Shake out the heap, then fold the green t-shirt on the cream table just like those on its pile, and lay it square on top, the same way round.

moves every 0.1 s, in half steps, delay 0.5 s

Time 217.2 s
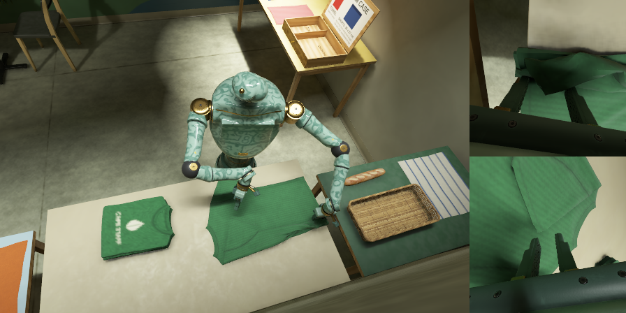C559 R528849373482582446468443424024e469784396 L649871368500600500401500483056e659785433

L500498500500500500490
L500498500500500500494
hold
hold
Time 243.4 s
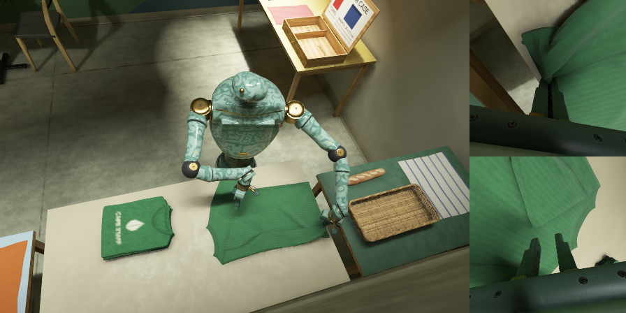C559 R528849373482582446468443424024e469784396 L657868359500600500411500545003e653785426

L500502516
L502504515
L501502513500500500517
hold
L500500504
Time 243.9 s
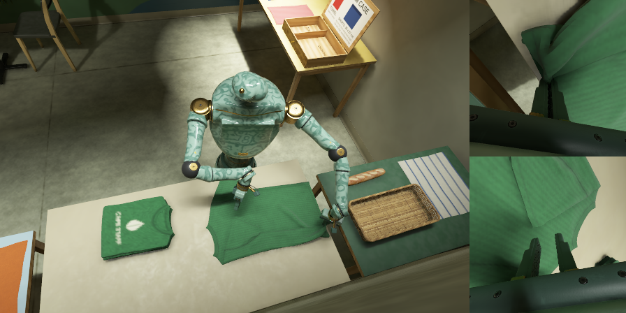C559 R528849373482582446468443424024e469784396 L657869361500600499411500545003e654785427

hold
hold
hold
hold
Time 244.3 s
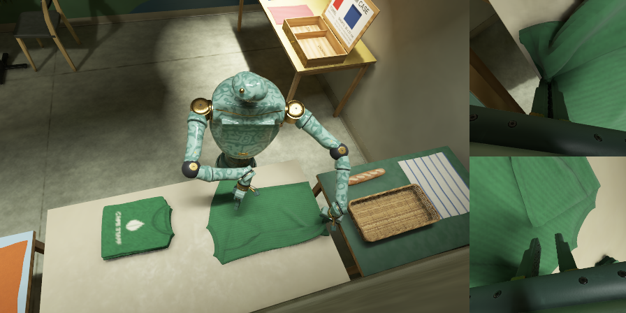C559 R528849373482582446468443424024e469784396 L657869363500600499411500545012e656785430

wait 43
L500498500500500500515
L500496500
L498494501500500500524
L499486503
L500476500500498500500
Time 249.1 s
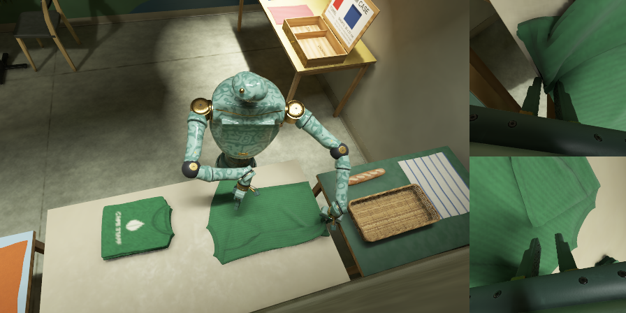C559 R528849373482582446468443424024e469784396 L657869364500600499411500545020e657785430

L495462496500490500500
L489450493500482500500
L483434487500474500500
L476422484500468500500
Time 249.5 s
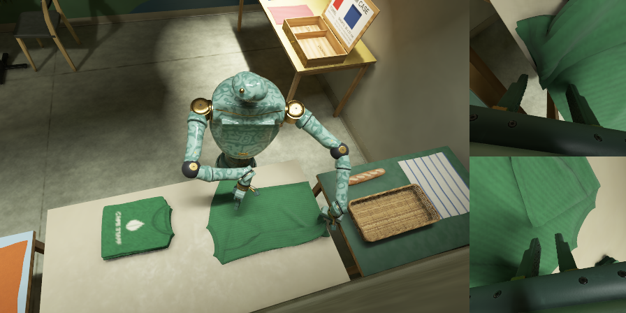C559 R528849373482582446468443424024e469784396 L657869364500600500411500545060e657784430

L469412479500464500500
L467408476502464499500
L463404473502462499500
L463408473501462502500
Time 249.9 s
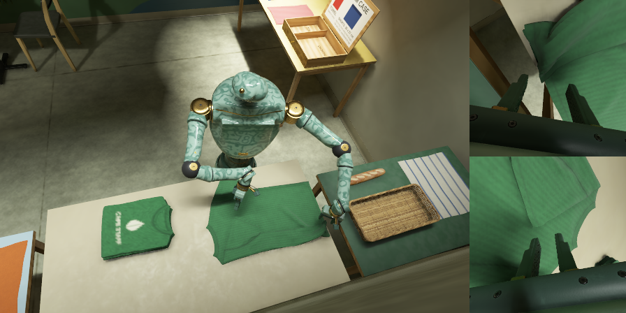C559 R528849373482582446468443424024e469784396 L656860363500600499407500536060e658781431

L468416477500464500500
L474426480500468500500
L478442483500472500500
L482458485500476500500
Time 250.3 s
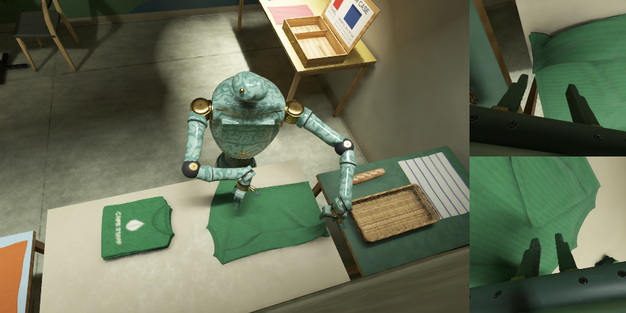C559 R528849373482582446468443424024e469784396 L649841358501600500401501511060e658773429

L489478493500486500500
hold
hold
hold
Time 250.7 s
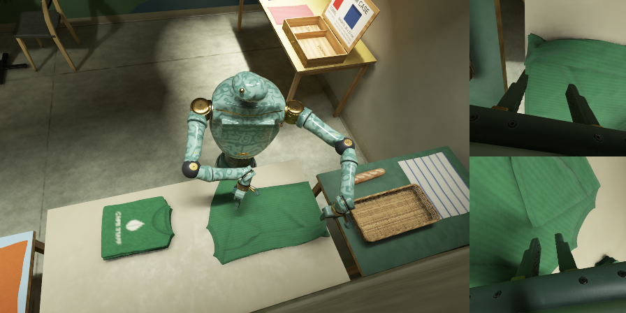C559 R528849373482582446468443424024e469784396 L643825353500600499401500485060e655766425

hold
R498498504501504497500 L497500502500498500500
R494496506501508495500 L494500506500494500500
R487492510502514492500 L492502510500490500500
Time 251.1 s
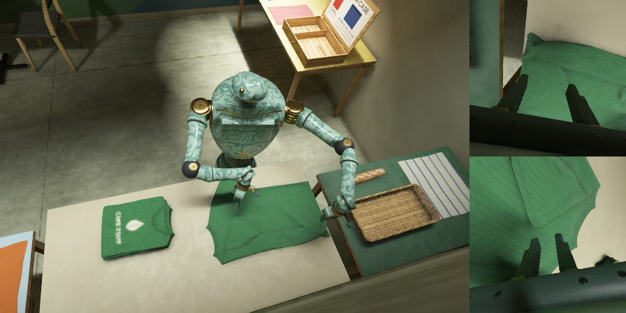C559 R528849373482582446468443424024e469784396 L641821352500600499403500477060e653764423

R483490515504522488500 L488504512500486500500
R479488520507528484500 L483508515500484500500e507498508
R477488521508530481500 L481508516500482500500
R477488523507532480500 L481508516500480500500
R477488523505534481500 L481508516501478502500
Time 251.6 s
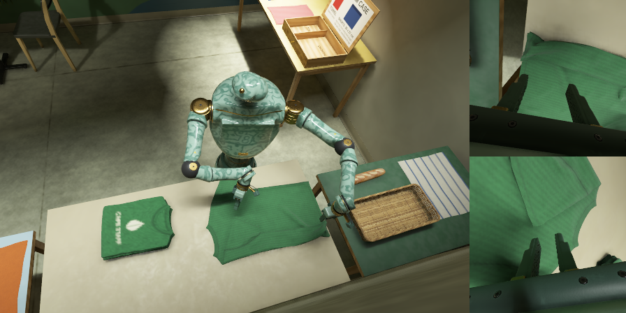C559 R528849374482583447465444425024e468784396 L640821352500600499403500475060e653764423

R476488522506534483500 L481508516501478502500
R477490521508532481500 L481508516500480500500
R478490522507532480500 L480510517500480500500
R478490522507532480500 L481510519500480500500
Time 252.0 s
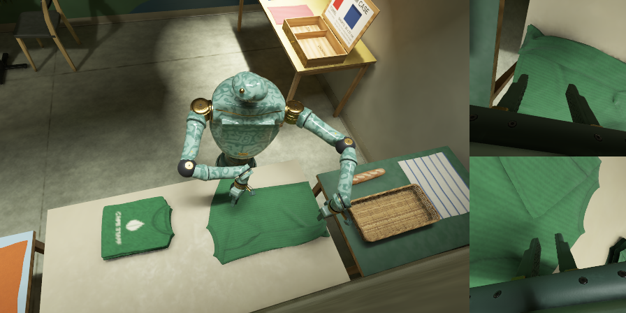C559 R524847377483587453446452431024e463782397 L637823355501600500407500464060e655764425

R477492521508532481500 L482510517500480500500
R477494521508532481500 L481510516500480500500
R478494522508534481500 L481510516501480502500
R478494522508532481500 L481510516501480502500
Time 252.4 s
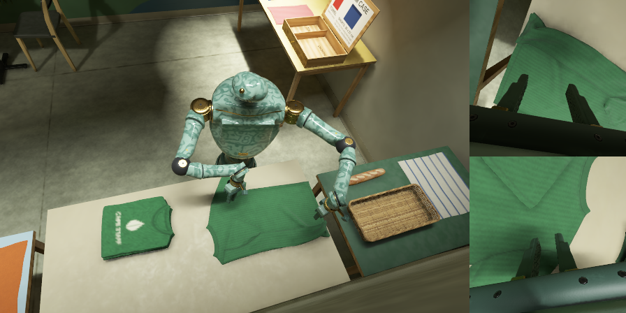C559 R520845381484590460427462443024e456779398 L634824357500600500413500451060e656765426

R480494521507532480500 L481510516500480500500
R480496521507532480500 L481510516500480500500
R479496520508532481500 L482510517500480500500
R479498520506532483500 L482510517500478500500
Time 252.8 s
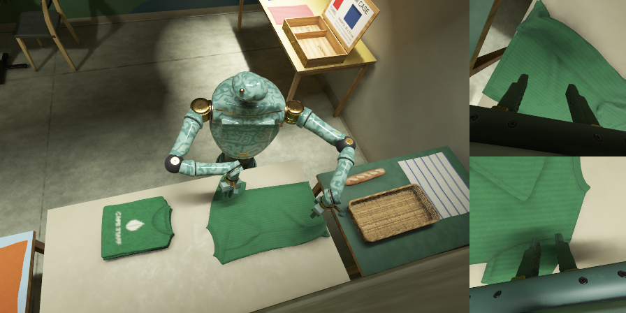C559 R514843386490595469410479463024e448778400 L630827361501600500422500437060e657767428

R479498520506534483500 L481510516500480500500
R479498520505534485503 L481512516501482502497
R477500521507536491500 L483512515501482502500
R477500521507538496500 L483512515500482500500
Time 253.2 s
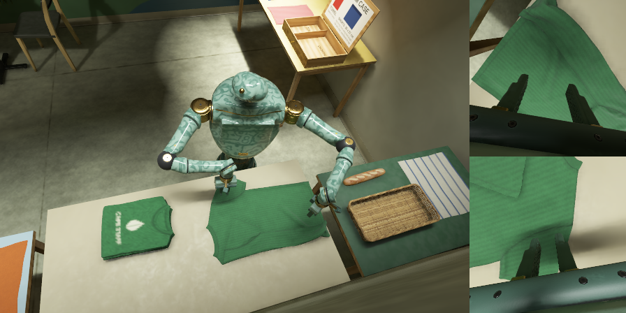C559 R510842391498597475401494485024e439778404 L626829364500600500432500427060e658769429

R476500519505538497500 L483512515500484500500
R476500519505538497504 L482512517500484500495
R476502519506536499500 L481512516500482500500
R476502519506536499500 L481512516500484500500
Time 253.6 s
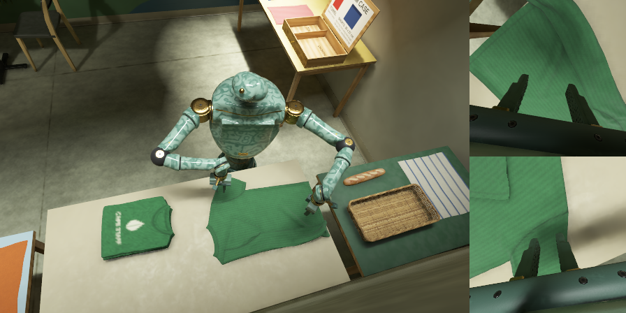C559 R506841394505598479401507509027e431779409 L622832367500600500444500417057e658771429

R476502519506538499500 L483512515500484500500
R477502521505538497504 L483512515500484500496
R477504521505538497500 L481514516501484502500
R477504521506538499500 L482514517501484502497
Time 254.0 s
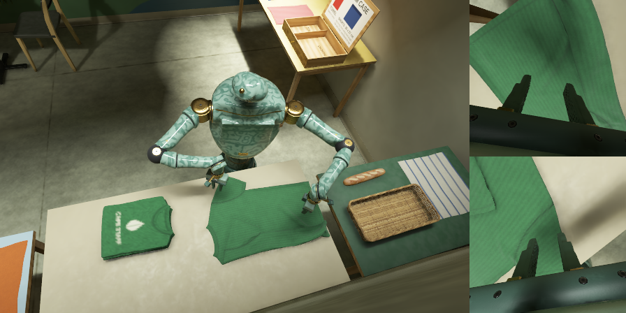C559 R501842398503598482406509534031e427778412 L619834370500600500453501412051e659773430

R477504521506538499500 L483512515500482500500
R477506521506538499504 L483514515500482500500
R476506519505538497500 L483514515500484500500
R478506518505536497500 L483514515500484500495
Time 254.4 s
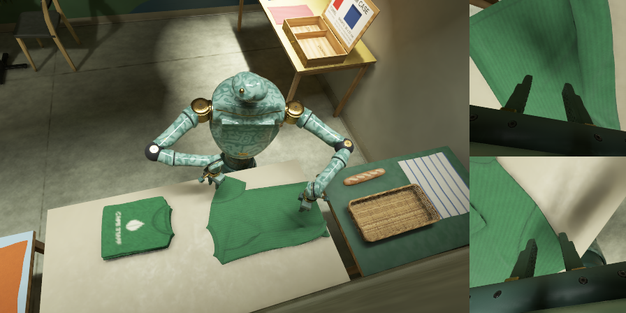C559 R496842402500599487421508561035e424777414 L615837373501600500466500406048e659775430

R479508520504536500500 L483514515500484500500
R479508520504538500504 L483514515500484500500
R478508518505538497500 L484516516500484500500
R479510520505536497500 L483514515500484500496
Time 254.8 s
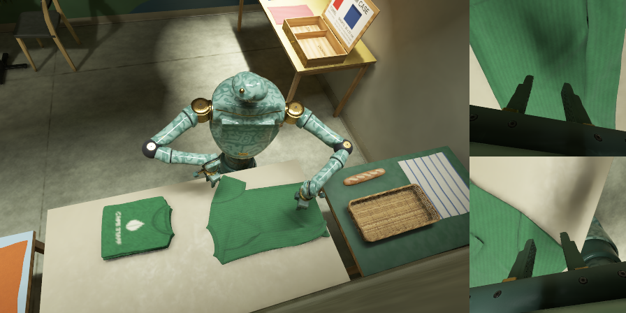C559 R492843406499600490439507579039e420776418 L612840376500600501477501403045e658777430

R481510519505534497500 L485512514500484500500
R483508515504530500500 L488512512500486500500
R488506512504520500500 L491510508500490500500
R492504507502512499500 L494506506
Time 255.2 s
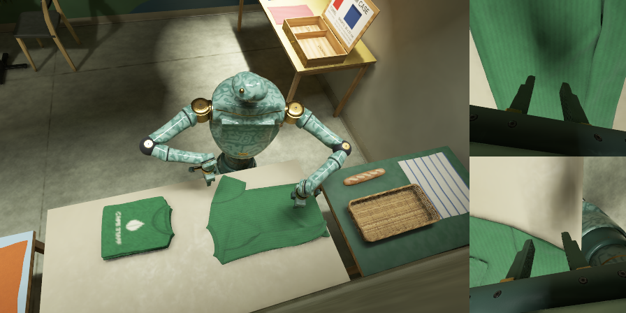C559 R486845410498600495466504594043e417777422 L608844380500600501490501400040e658780430

L498502504500498500500
R499498503500502500500
R501498502
hold
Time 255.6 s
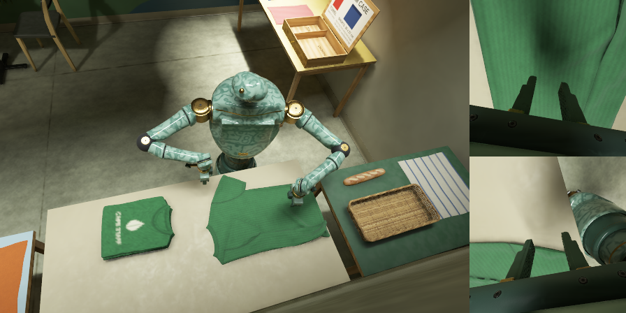C559 R482847414500600499491501600043e413777427 L605847382500600501502501400036e657782430

hold
hold
B497502504
B490507514
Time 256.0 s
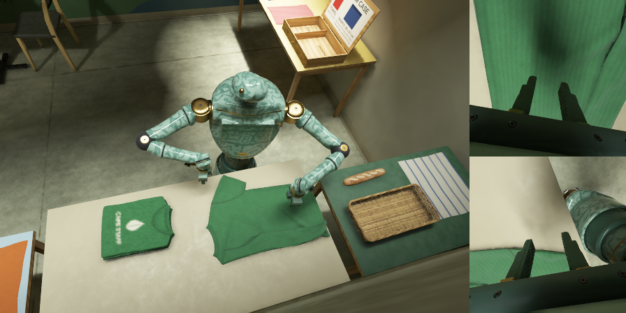C559 R481848414500600500496500600043e412777428 L604848383500600501504501400036e657783430

B480514529
B471520541
B464524549
B463524552
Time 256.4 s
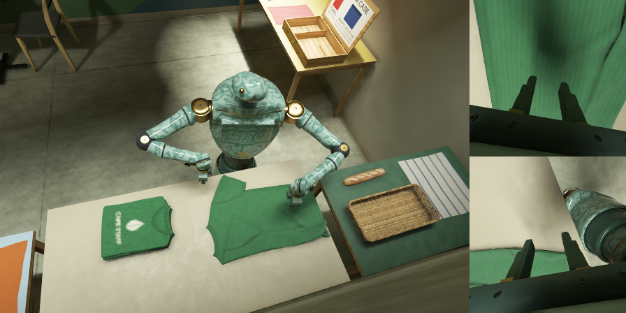C559 R481848414500600500496500600043e412777428 L604848383500600501504501400036e657783430

L498498501 B466522548
B473518538
B482513525
hold
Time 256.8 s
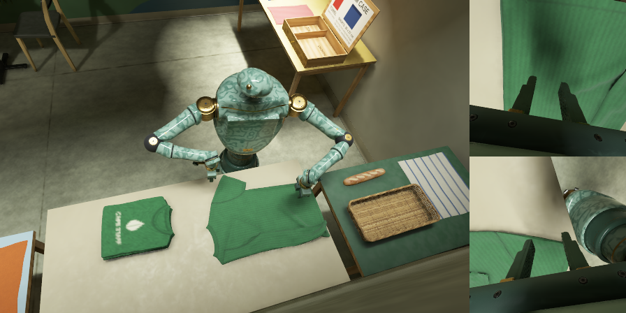C559 R492848418500600500489500599043e422777427 L616848396501600501512501401036e666783447

hold
hold
hold
hold
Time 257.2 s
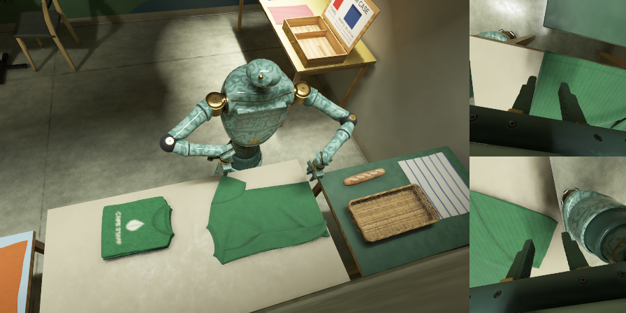C559 R512847429500600500475500597043e440777427 L638847425500600500526500403036e679783480

R499506503 L501508502
R498516501 L499518498
R498530501 L498532497
R498540504 L499544498
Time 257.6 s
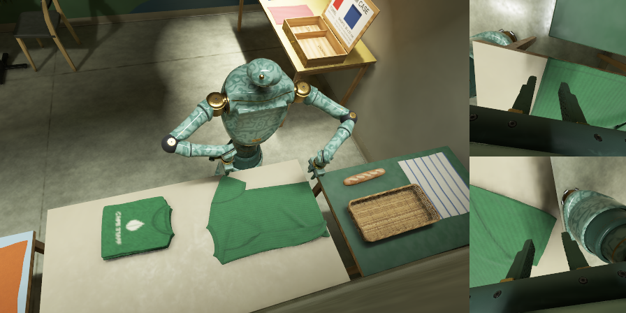C559 R513848429500600500474500596043e442777427 L639848426500600501527501404036e681783484

R499548505 L500554500498500501500
R497548507 L501556497
R496548505 L500554496
R498544504 L498550497
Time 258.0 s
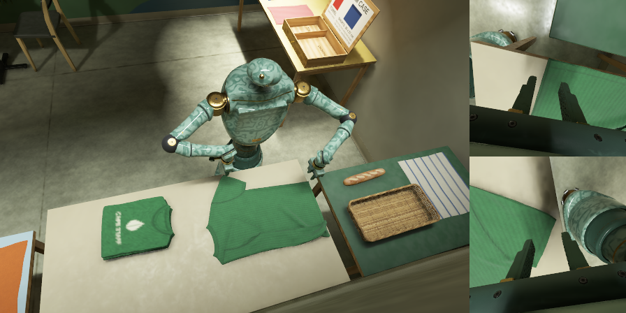C559 R513850429500600500474500597043e442778427 L639850426500600501527501404036e680784484

R498534504 L499538498
R499520503 L500524500
R498510501 L500510500
hold
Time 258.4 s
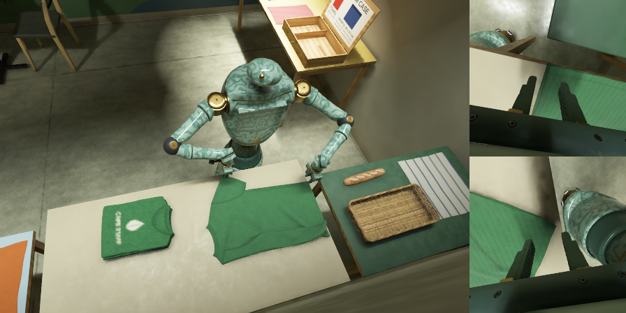C559 R513860430500600500474500597043e443783427 L640862425500600500526500404036e679789484

hold
R501498502
hold
L501500502
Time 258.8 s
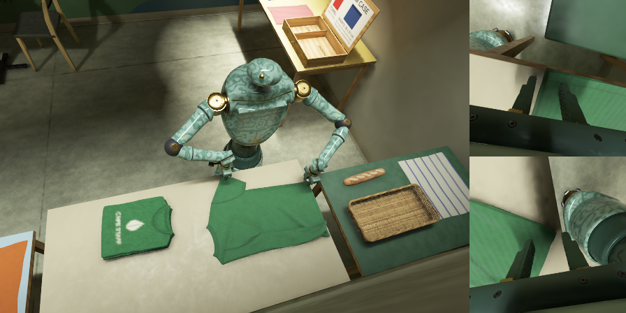C559 R512866430500600500474500597043e444787428 L639869425500600500527500404036e677793483

R500502500 L500502500
R500504500 L500502500
L498502501
R500502500 L501502502
R501502502 L500502500
R501504502 L500502500
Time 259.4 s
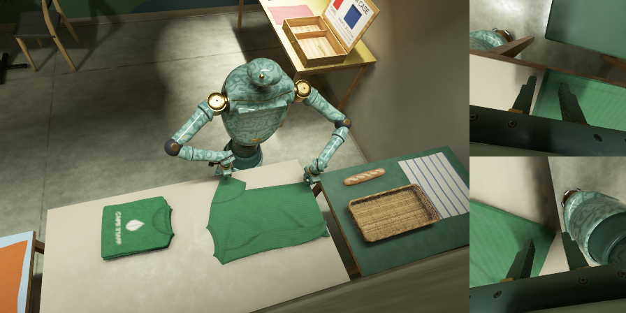C559 R512867431500600500474500597043e444787428 L639869425500600500526500404036e677793483

R498504501 L498504501
hold
R498502501 L500502500
hold
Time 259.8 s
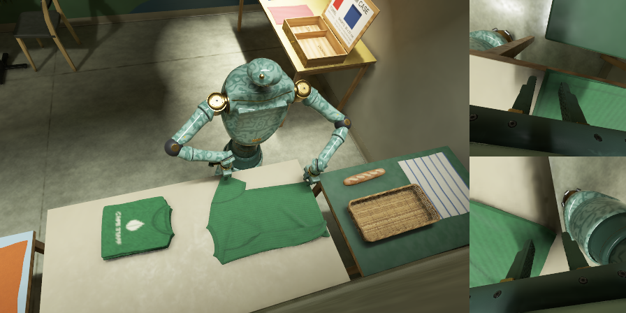C559 R512867430500600500474500597043e444788428 L639870425500600500527500404036e677794483

hold
hold
R501502497 L500502500
R502504492 L501506497
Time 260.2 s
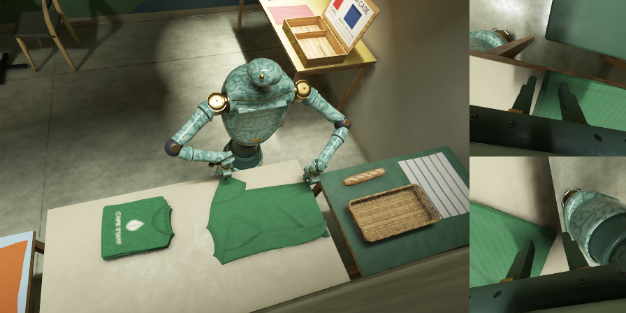C559 R512868431500600500474500597043e444788428 L639871425500600500526500404036e677794483

R504506491 L502506496
R501506495 L501506497
R500504500
R498504501 L498504501
hold
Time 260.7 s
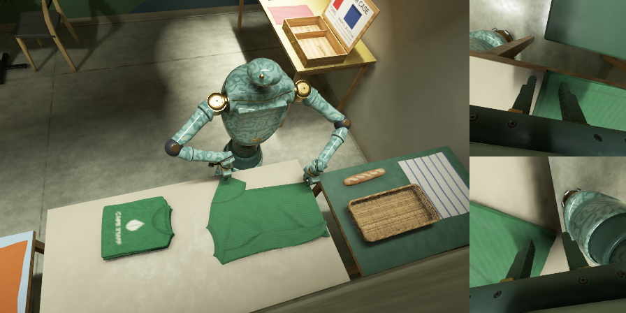C559 R512869430500600500474500597043e444788428 L639871425500600500526500404036e676794483

R500504500
hold
R500504500
R500504500
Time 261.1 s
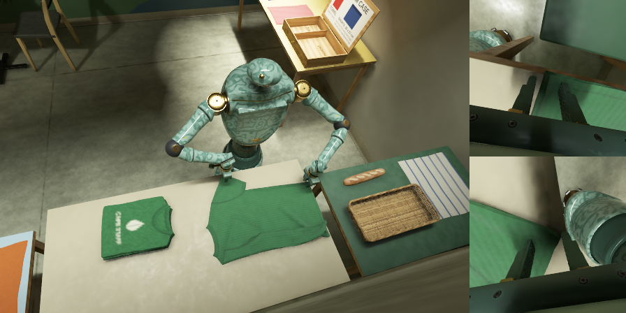C559 R513870429500600500474500597043e445789428 L640872424500600500527500404036e676795483

R501504502
R501504502
hold
hold
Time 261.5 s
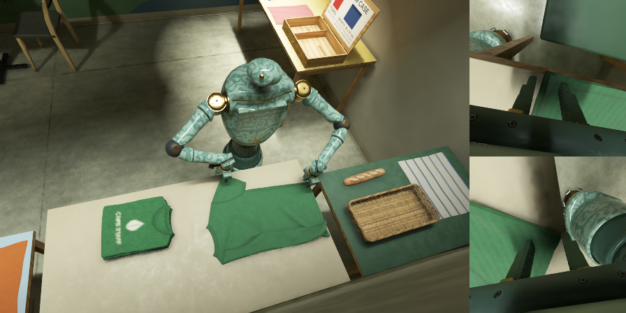C559 R513871429500600500474500597043e445789428 L640872424500600500527500404036e676795483

hold
R500502500501500502494 L500504500500500500495
R501502497
R501504497501498502494 L499504498501500502495
R501502495 L501504497
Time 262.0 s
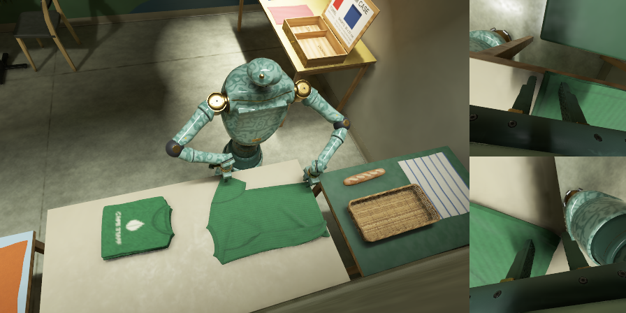C559 R513871429500600500474501597043e445790428 L640872424500600500527500404036e676795483

R501502495500500500494 L501502497500502500495
R501502495 L502502496
R501502495502500499494 L502504496502500499495
L501502495
R501502495500500500494 L501502495501500502495
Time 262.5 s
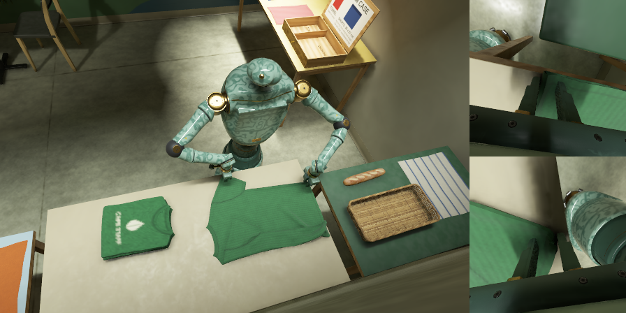C559 R513871429500600499474500596031e446790427 L640872424500600499527499404025e676795482

R500504493
R500502493500500500496 L501504497500500500497
R501502495 L502504496
R501504495500500500495 L502502496500500500495
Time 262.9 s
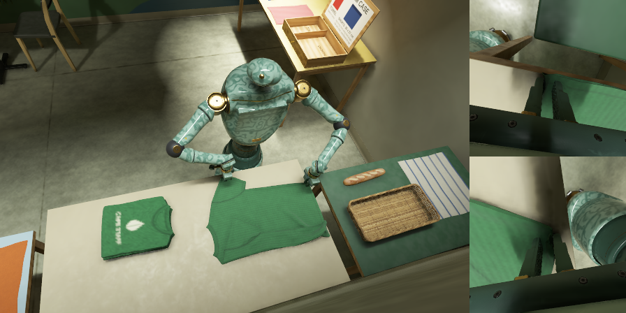C559 R513871428500600500474500596018e446790427 L640872423500600499526499403015e676795482

R501502495 L502502496
L502504496
R501502497
hold
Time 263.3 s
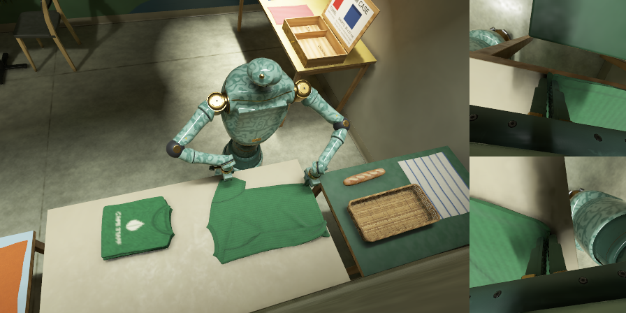C559 R514871427500600500474500596007e446789427 L640872422500600500526500403005e675795481

L502502499
hold
hold
R499498498 L500500500
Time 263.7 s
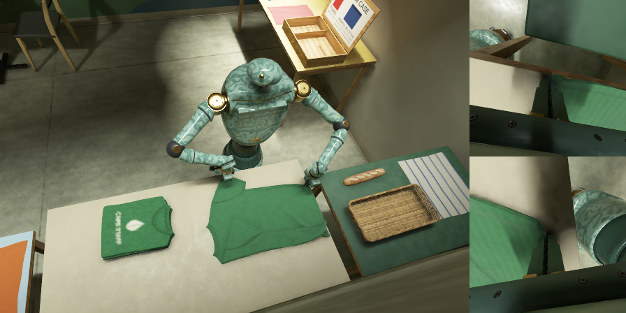C559 R514871426500600500474500596003e446789427 L640872421499600500526500403003e675795481

R499492498 L502498499
R501480497501500502500 L502492499
R501468495 L502486499
R502460492 L501484497
R503458489 L502484496502498499500
R505456485 L501484495
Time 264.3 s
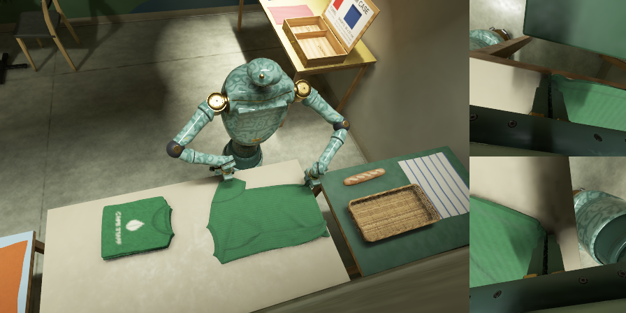C559 R514871425500600500474500596003e446789426 L640872421500600500526500403002e675795481

R506458483 L503484493
R507458480 L502484492
R507460477 L502486492
R507462473 L502488492
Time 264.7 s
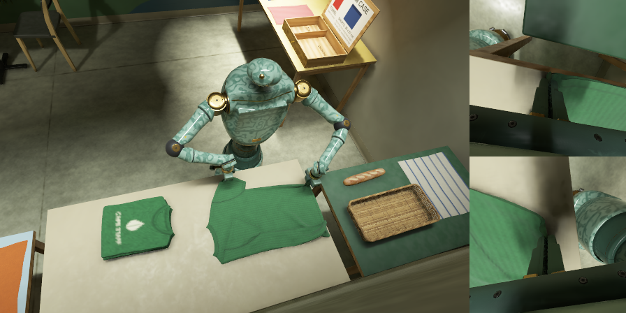C559 R514864424500600500474500596003e446786426 L641869421500600500526500403002e675794481

R508464470 L502488492
R509466472 L502490492
R508472474 L501492495
R507482480 L500494496
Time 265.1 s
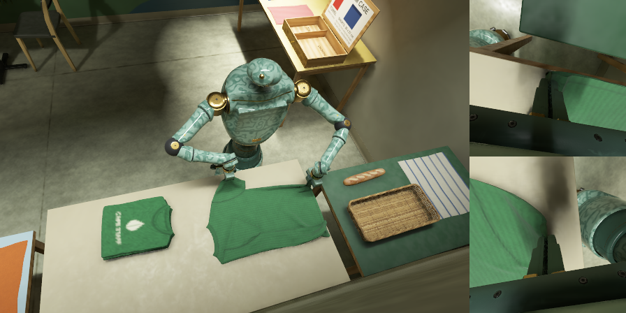C559 R515856421500600500474500596003e446782425 L641867419500600500527500404002e675792480

R504488488 L501496497
R501494495500502500500
hold
hold
